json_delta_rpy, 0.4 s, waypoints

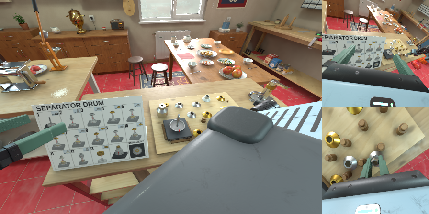R 181 -601 67, 21 -30 -93, -82 -57 -1, 20. L 415 54 376, 49 -79 -38, -82 -57 12, 110. Base. Head -38 44. Camera 127 -51 584, 57 -44 -69, -62 -79 0

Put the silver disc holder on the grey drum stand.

{"right": {"position": {"x": 18.8, "y": 22.9, "z": 61.1}, "rotation": {"roll": 0.0, "pitch": -0.1, "yaw": 3.4}, "grip": 0.09}, "left": {"position": {"x": 0.0, "y": 0.2, "z": 0.1}}, "base": {"forward": -0.2, "left": -0.2, "turn_left": 0.0}}
